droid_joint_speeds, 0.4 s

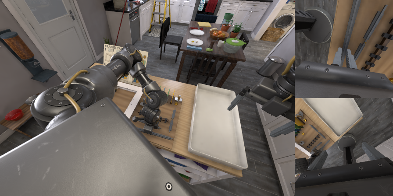R joints 145 -4 -133 106 -31 42 -159, 456 -25 1305, 0 0 -100, 0 -100 0, 110. L joints 77 40 -123 128 -61 -32 113, 316 271 935, 0 0 -100, 86 51 0, 15. Torso joints 921. Base. Head 48 50. Camera 102 58 1612, 43 48 -77, 74 -67 0

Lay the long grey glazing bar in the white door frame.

[0.00, 0.00, 0.00, 0.00, 0.00, 0.00, 0.00, 0.00, -0.04, 0.01, 0.01, -0.07, 0.04, 0.00, -0.09, 0.86, 0.000, 0.000, 0.000, 0.000, 0.00, 0.00]
